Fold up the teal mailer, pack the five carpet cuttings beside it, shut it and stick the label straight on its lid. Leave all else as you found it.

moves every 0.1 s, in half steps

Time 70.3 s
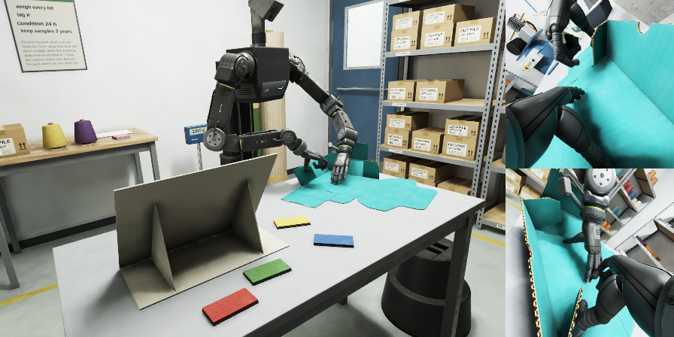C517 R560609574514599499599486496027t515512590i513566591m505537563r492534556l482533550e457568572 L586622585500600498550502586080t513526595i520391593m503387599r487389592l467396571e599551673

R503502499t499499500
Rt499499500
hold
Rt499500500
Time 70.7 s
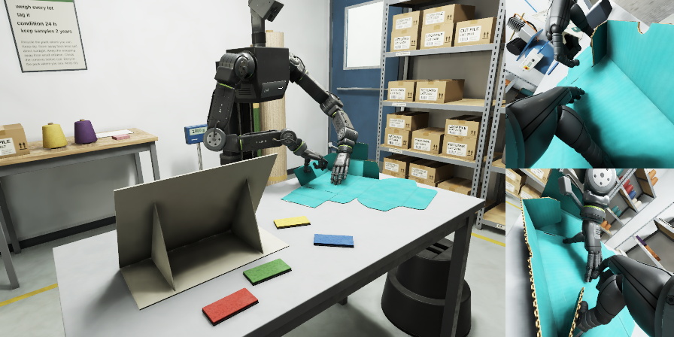C517 R560609574514599499599486496028t514511590i513566591m505537563r492534556l482533550e457568572 L586622585500600498550502586080t513526595i520391593m503387599r487389592l468396571e599551673

hold
R494496478
R482490446
R463488423
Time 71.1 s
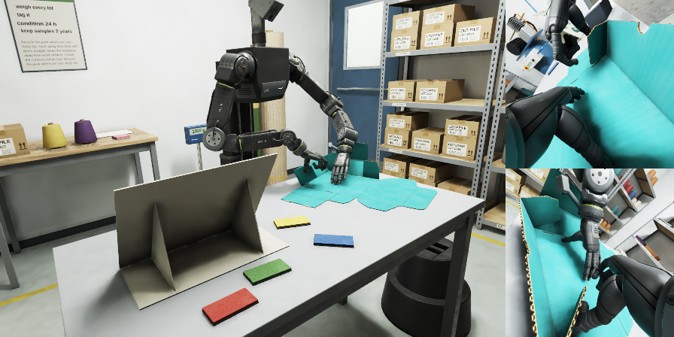C517 R559608572514599499599486496028t513511590i513566591m505537563r492534556l482533550e456567570 L586622585500600498550502586080t513526595i520391593m503387599r487389592l467396571e599551672

R446490418
R448478423
R465454433500496500500
R497458429499486502500
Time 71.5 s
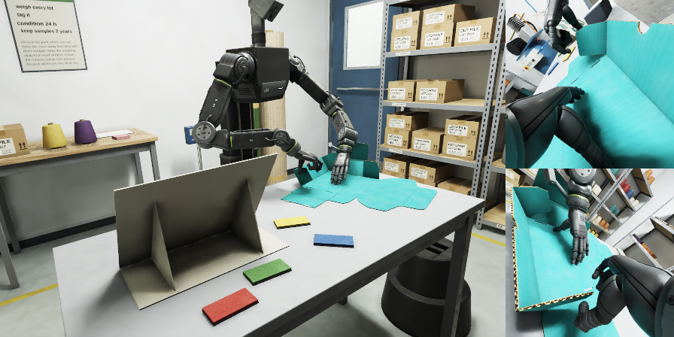C517 R551605560514599500599486497028t513511590i513566591m505537563r492534556l482533550e449560560 L586622585500600498550502586080t513526595i520391593m503387599r487389592l468396571e599551673

R531484417498474504500
R557514402500464504500e572464407
R569532390500458504500e593470416
R573540385500456504500
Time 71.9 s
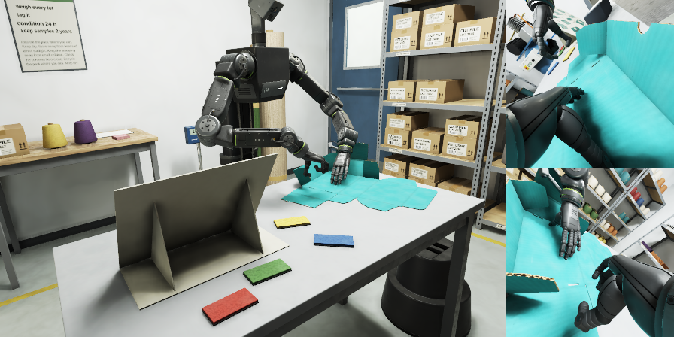C517 R557605546511599501598488514028t513511590i513566591m505537563r492534556l482533550e457554546 L586622585500600498550502586080t513526595i520391593m503387599r487389592l467396571e599551673

R575542384498456504500
R576544389498456504500
R573546396498458504500
R560552421499466502500
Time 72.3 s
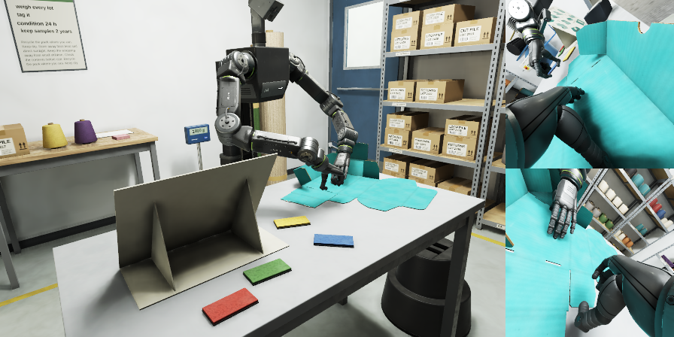C517 R568612528508600504593491537028t513511590i513566591m505537563r492534556l482533550e477552539 L586622585500600498550502586080t514526595i520391593m504387599r487389592l467396571e599551673

R543560455498478499500
R524560484498488499500
R514550502
R509534508
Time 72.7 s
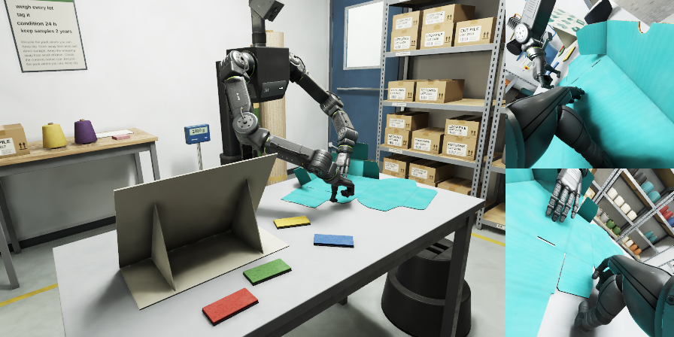C517 R574621523508600505588491546028t513511590i513566591m505537563r492534556l482533550e491553541 L586622585500600498550502586080t514526595i520391593m504387599r487389592l467396571e599551673

R511518511
R512508514
R512504514t501501500
R510504513
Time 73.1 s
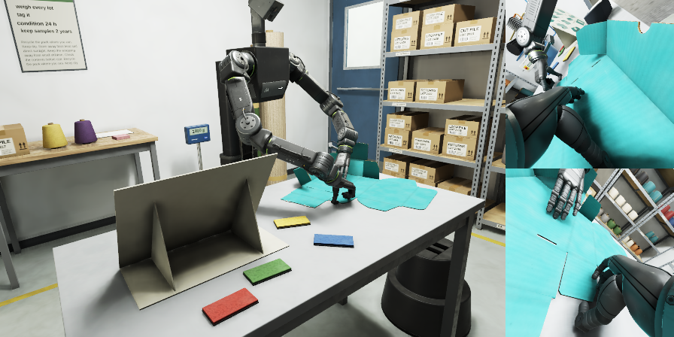C517 R575623524508600504588491546028t513512590i513566591m505537563r492534556l482533550e493554542 L586622585500600498550502586080t514526595i520391593m504387599r487389592l467396571e599551673

hold
hold
hold
R503496503507500490500
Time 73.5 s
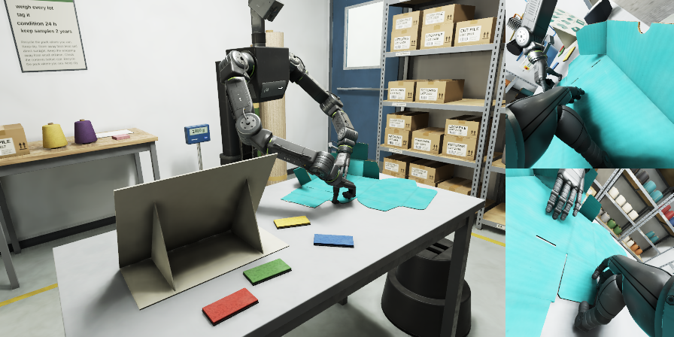C517 R576623525508600504588492546028t513512590i513566591m505537563r492534556l482533550e493554542 L586622585500600498550502586080t514526595i520391593m504387599r487389592l467396571e599551673

R503488503511500479500
R501480503517500470500
R501474503519500467500
R501470503519500467500
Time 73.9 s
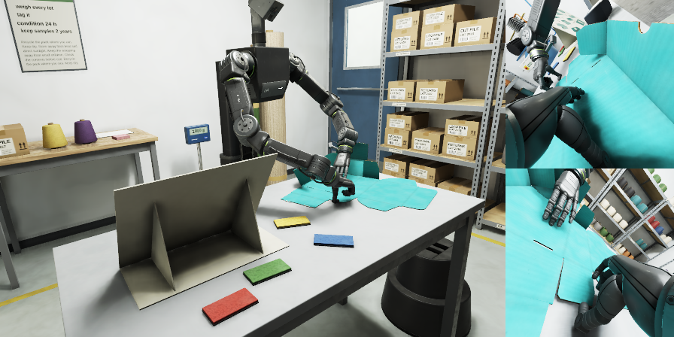C517 R576620525520597511586477545029t513510591i513566591m505537563r492534556l482533550e491555543 L586622585500600498550502586080t514527595i520391593m504388599r487389592l468396571e599551673

R502468505519500467500
R505466509515500470500
R508466512514500473500t502503499
R514458519512500477500
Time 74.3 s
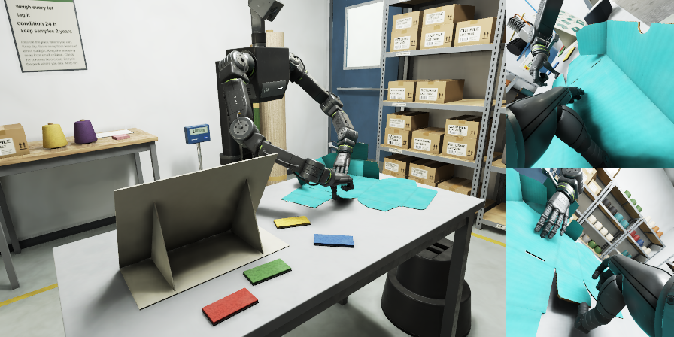C517 R576615526536591518581459543029t513510591i513566591m505537563r492534556l482533550e488557545 L586622585500600498550502586080t514527595i520391593m503388599r487389592l467396571e599551673

R521452526514500478500t502504499
R530450537512500481500
R537454546512500483500
R544464556t502503499
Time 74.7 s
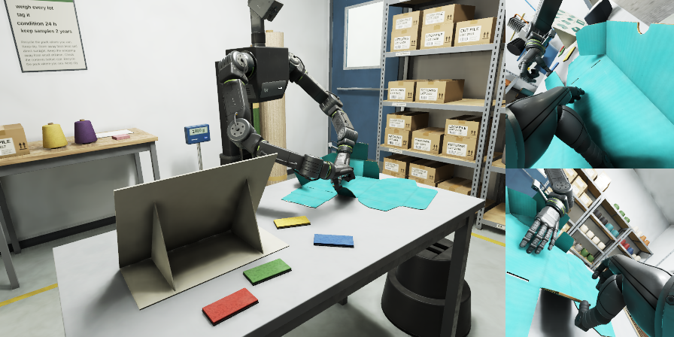C517 R580606529545586523576449540026t513513590i513566591m505537563r492534556l482533550e486558546 L586622585500600498550502587080t513527595i520391593m503388599r487389592l467396571e599551673

R548476560
R550486561501500498500t502499500
R547496557498500504500t501497501e514506508
R542506550493500517500t501495502 Le501500494
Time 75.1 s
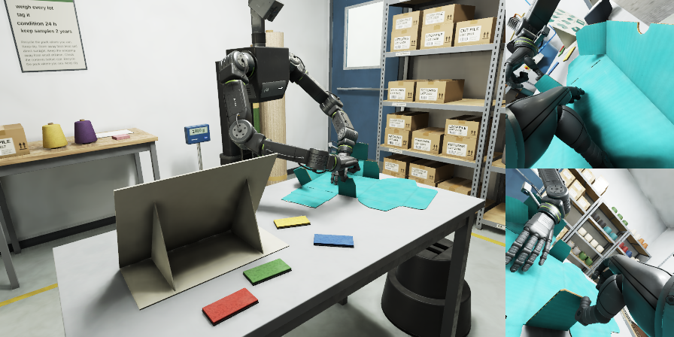C517 R587602538546585524575448540023t514516589i513566591m505537563r492534556l482533550e488560548 L586622585500600498550502587080t513527595i520391593m503387599r487389592l467396571e599551673

R538514542486502527500t500495501
R538524542481502533500t500497501
R542534544481502535500t499498501
R542548548481500533500
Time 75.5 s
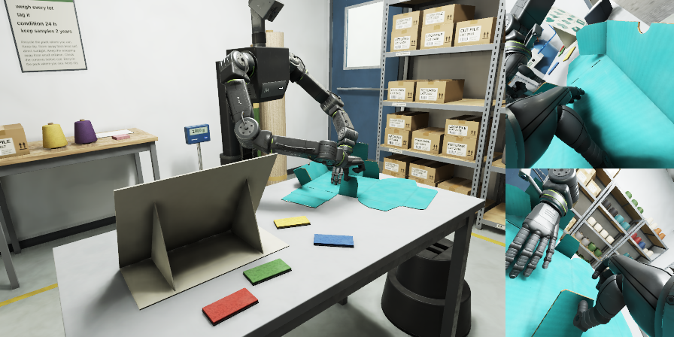C517 R593606545532593517583464543028t514511591i513566591m505537563r492534556l482533550e493558547 L586622585500600498550502587080t514527595i520391593m503388599r487389592l467396571e600550672

R542560548483500530500t499499500
R538570542485500524500
R531570535488500519500t499500500
R519552521
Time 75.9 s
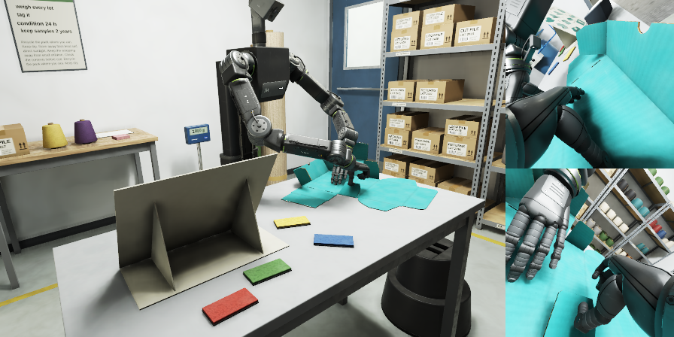C517 R599616552518598510587479545029t513510591i513566591m505537563r492534556l482533550e503557550 L586622585499600498550502587080t514527595i520391593m503388599r487389592l467396571e600550672

R510532513
Rt500501500
hold
R502508501t501501500
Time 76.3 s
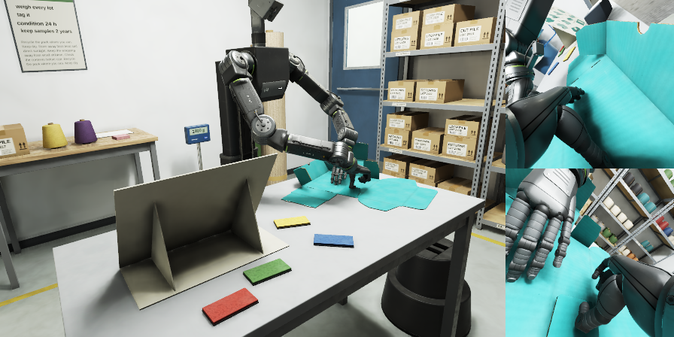C517 R600619553515599507587483546028t512511591i513566591m505537563r492534556l482533550e506557552 L586622585500600498550502587080t513527595i520391593m503388599r487389592l467396571e600550672

hold
R501502498
R492476488505500493500
R481446472508500486500
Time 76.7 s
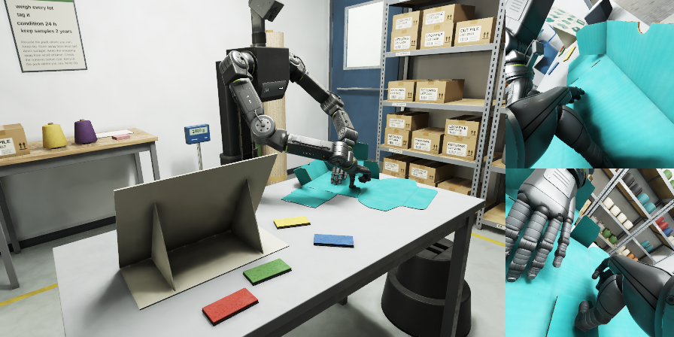C517 R599618552517598508587481546027t513512591i513566591m505537563r492534556l482533550e505557551 L587622585499600498550502587080t514527595i520391593m504387599r487389592l467396571e600550672

R463426454514500478500t501500500
R450426439516498472500
R437440428516498472500
R432456419513498475500
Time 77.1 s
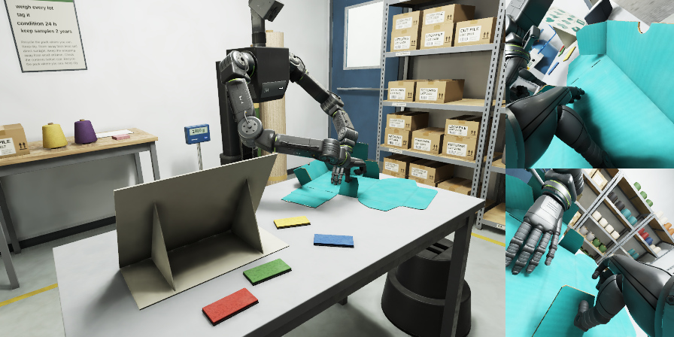C517 R592607543530594516583467544027t513512591i513566591m505537563r492534556l482533550e494557546 L586622585499600498550502587080t514527595i520391593m503388599r487389592l468396571e600550672

R423464420
R417466423
R402486439498498504500
R388510457494496515500e414476472
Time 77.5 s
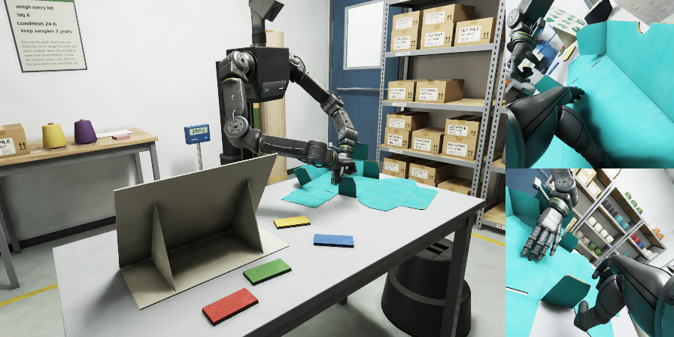C517 R578603532533593517582463544027t514512591i513566591m505537563r492534556l482533550e483556543 L586622585499600498550502587080t514527595i520391593m504388599r487389592l468396571e600550672

R379530468490494519500e411474475
R376540475488494523500
R375544477488494523500
R374546479487494525500
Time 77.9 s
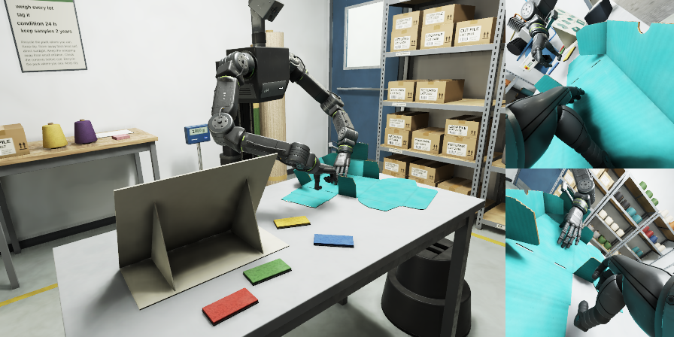C517 R558609528521597511584476548027t514512591i513566591m505537563r492534556l482533550e469552539 L586622585499600498550502587080t514527595i520391593m503388599r487389592l467396571e600550672

R372546478487494525500
R379548479488494523500
R406554486490494518500
R440558494493496512500
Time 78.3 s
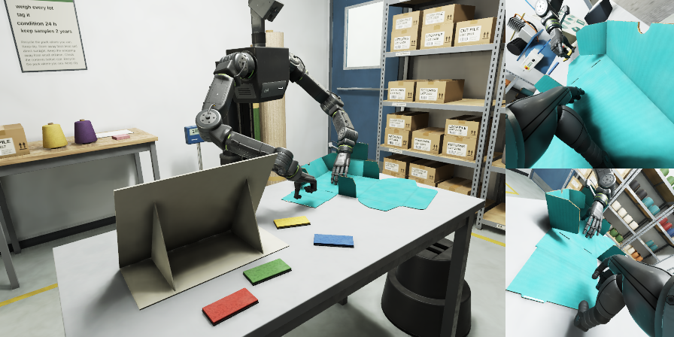C517 R540617525510599506585488552027t514512591i513566591m505537563r492534556l482533550e458548539 L586622585500600498550502587080t514527595i520391593m503388599r487389592l468396571e600550672

R471552503
R491540507498498506500
R502524510
R511512511499500502500
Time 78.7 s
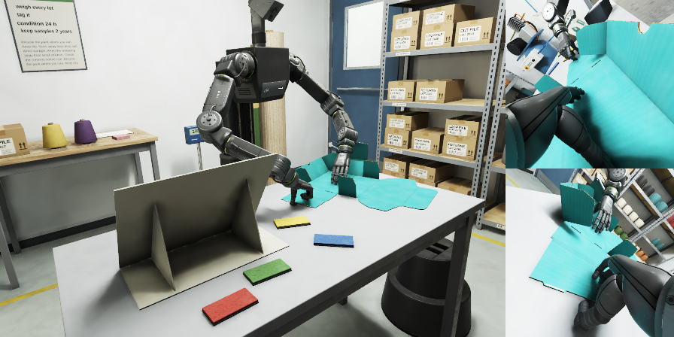C517 R538623526508600504584491553027t513512591i513566591m505537563r492534556l482533550e458549540 L586622585500600498550502587080t514527595i520391593m503388599r487389592l467396571e600550672

R512506512
R512504514
R509504510
Rt499500500
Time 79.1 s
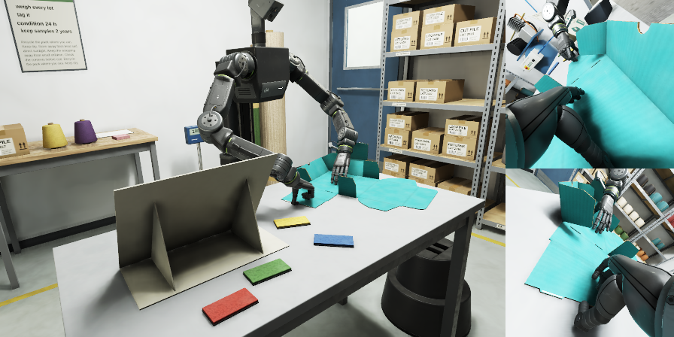C517 R539623528507600504585492553028t513512591i513566591m505537563r492534556l482533550e458550541 L586622585500600498550502587080t514527595i520391593m503388599r487389592l467396571e600550672

hold
hold
hold
R504496502507500490500t501500500
R504488502512500481500
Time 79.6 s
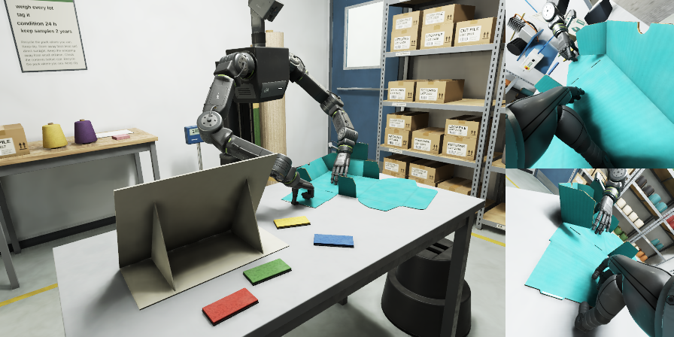C517 R539623528509599505584489553028t512511591i513566591m505537563r492534556l482533550e458550541 L586622585500600498550502587080t514527595i520391593m503388599r487389592l467396571e600550672

R504480502518500473500t501501500
R504474502520500467500
R503470503520500467500t501502499
R505468504520500467500t501503499
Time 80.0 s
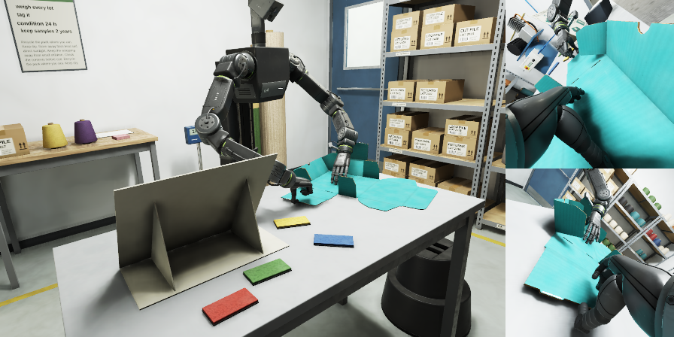C517 R539619528525596515581471551029t512510591i513566591m505537563r492534556l482533550e456552544 L586622585500600498550502587080t514527595i520391593m503388599r487389592l467396571e600550673

R506468507519500471500
R509464510517500475500t501504498
R514460517516500478500
R522454525515500480500t502505498
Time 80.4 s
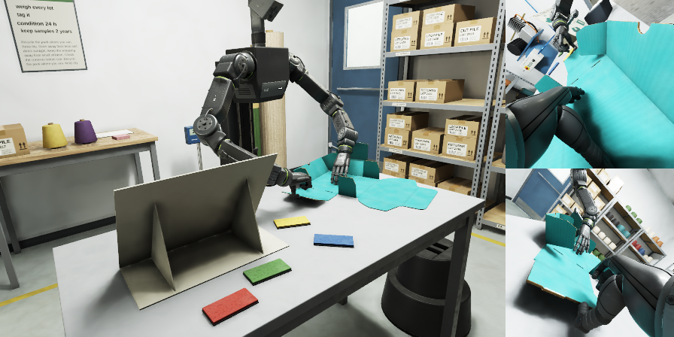C517 R540612529538590523576456548029t512511590i513566591m505537563r492534556l482533550e455553546 L586622585500600497550502587080t514527595i520391593m503388599r487389592l467396571e600550673

R529450534515500480500e490502509
R535452541512500481500
R531468535t503503499
R522486525506502492500
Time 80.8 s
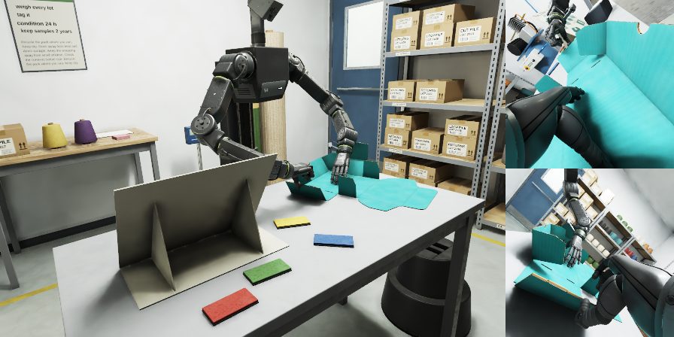C517 R544604534545585527572448546024t514516589i513566591m505537563r492534556l482533550e453553546 L586622585500600497550502587080t513527595i520391593m503388599r487389592l467396571e600550673

Rt502499500
Rt502498501
Rt502497501
Rt501496501
